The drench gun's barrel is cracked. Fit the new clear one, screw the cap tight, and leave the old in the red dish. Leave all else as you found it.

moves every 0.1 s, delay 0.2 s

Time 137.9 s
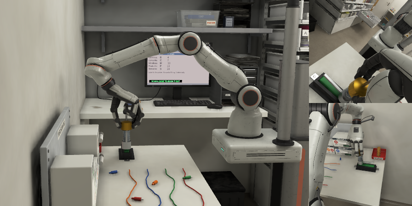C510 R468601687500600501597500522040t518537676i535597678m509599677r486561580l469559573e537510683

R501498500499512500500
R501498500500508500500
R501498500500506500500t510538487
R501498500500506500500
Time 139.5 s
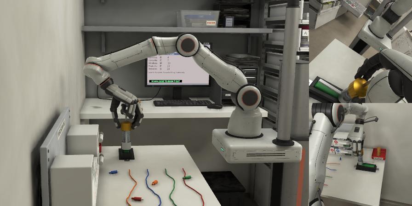C510 R468601687500600500600500503045t517534676i535599678m510601678r486561580l469559573e535512686

Rt502494500i499505500m500504500r500497504l500499502
Rt502496500r500496506l501497508
Ri499501500m499500500r500498509l500498505
Rt502498501i500501500m499500500r500499505l500499503
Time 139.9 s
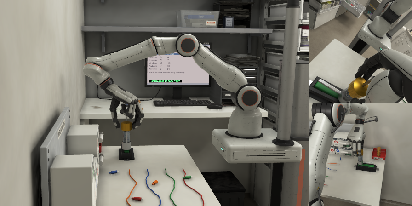C510 R468601687500600500600500502053t519530676i534604678m510605678r486559582l469558574e535512686

R501492501t501493501i500506500m500505500r500500503l500500502
R501481501t501489500i500510500m500510500r500500503
R501468501r500500503l501500502
R501459500r500500503l501500502
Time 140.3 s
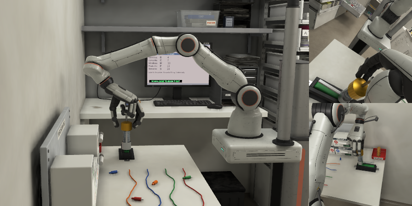C510 R468599688500600500600500502063t521525677i534609678m509609678r486557589l469556580e535512686

R502453500500500501500r500500503l501500502
R503451500500500503500i500501500l500500503
R512457500500500503500
R524467501l500499502
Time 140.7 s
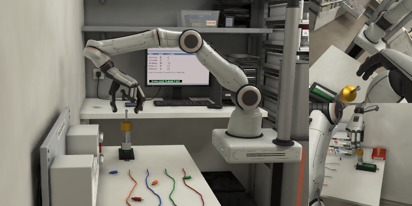C510 R468581688498600500600502503076t521518676i534615678m509615678r486557593l470556583e538508687

R531477501l501499501
R532487501500500497500
R528494501500500496500
R522497501501500496500
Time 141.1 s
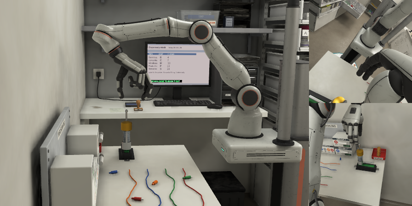C510 R477567688495600500600505503076t521518676i534615678m509615678r486557594l470555585e549499687

R515498501
R507499500500501498500
hold
R501501501500500499500
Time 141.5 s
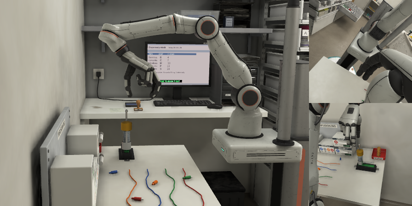C510 R485566688499600500600501503076t521518676i534615678m509615678r486557594l470555585e555494687

hold
hold
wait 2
R502500500
hold
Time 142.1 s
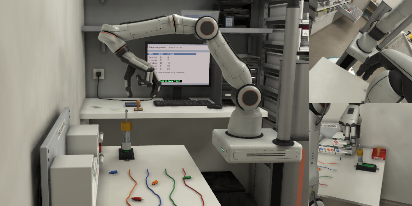C510 R485566688500600500600500502076t521518676i534615678m509615678r486557594l470555585e555494687

hold
hold
hold
hold
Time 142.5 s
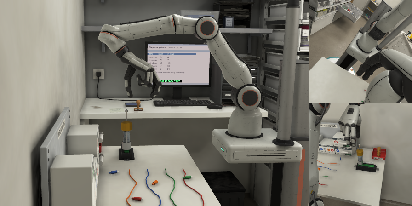C510 R486566688500600500600500502076t521518676i534615678m509615678r486557594l470555585e555494687

hold
hold
hold
hold
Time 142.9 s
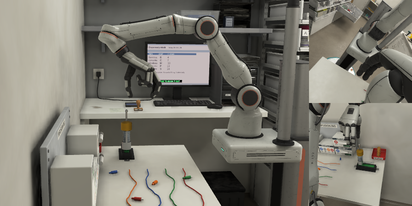C510 R486566688500600500600500502076t521518676i534615678m509615678r486557594l470555585e555494687

hold
